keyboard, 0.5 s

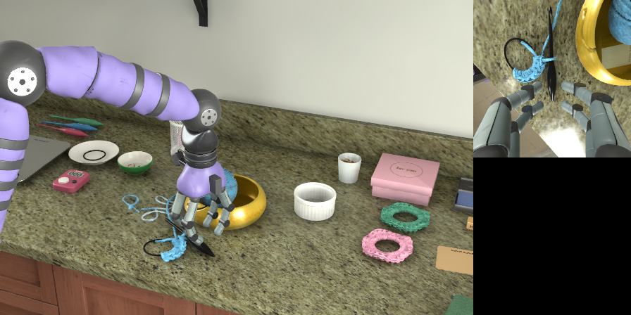R -63 736 1117, 0 100 0, 78 0 63, 29, tips 18 -23 147, 18 23 147, -18 23 147, -18 -23 147. Camera 790, 0 46 89, 100 0 0

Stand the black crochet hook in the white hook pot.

> d4 f33 s5
